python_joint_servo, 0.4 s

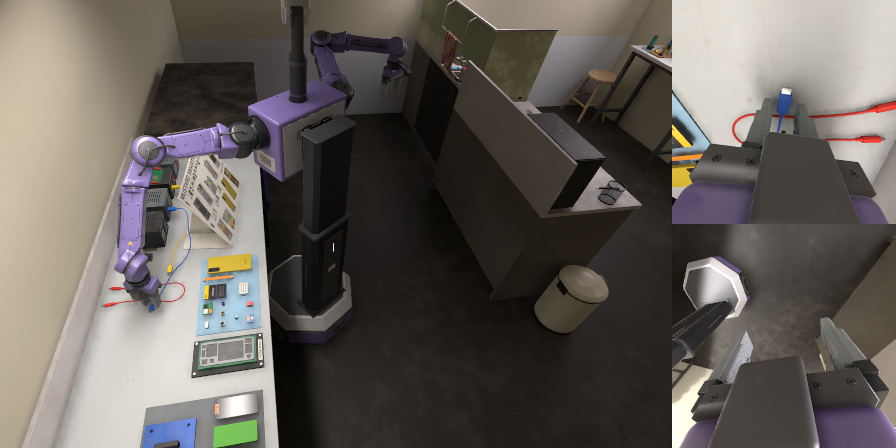R joints 112 20 -106 116 -146 107 8, 78 -613 325, 0 0 -100, 0 -100 0, 94. L joints 123 67 -70 80 76 -53 5, -2 723 30, 0 0 -100, 82 57 0, 32. Torso joints 831. Base. Camera -898 846 1154, 46 -54 -71, -72 -69 6
right.servo_j([1.960, 0.344, -1.855, 2.027, -2.555, 1.862, 0.133])
right.gripper.move(0.094)
left.servo_j([2.143, 1.177, -1.228, 1.393, 1.319, -0.921, 0.095])
left.gripper.move(0.032)
torso.move(0.831)
base.move(0.000, 0.000, 0.000)

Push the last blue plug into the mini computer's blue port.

left.servo_j([2.125, 1.217, -1.174, 1.360, 1.283, -0.880, 0.097])
